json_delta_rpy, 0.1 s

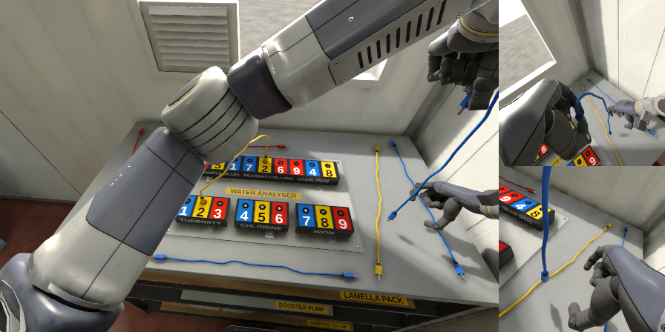R 463 -409 875, -3 34 -94, 100 10 1, 39, tips 15 10 114, 15 84 116, 6 44 74, -10 41 66, -21 39 59. L 424 -284 1213, -11 -32 -94, -95 31 0, 2, tips 17 -34 107, 19 -57 109, 7 -45 63, -10 -43 56, -22 -42 51. Base. Camera 113 5 1387, 68 6 -73, 9 -100 0

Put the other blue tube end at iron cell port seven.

{"right": {"grip": 0.40}, "left": {"grip": 0.00}}
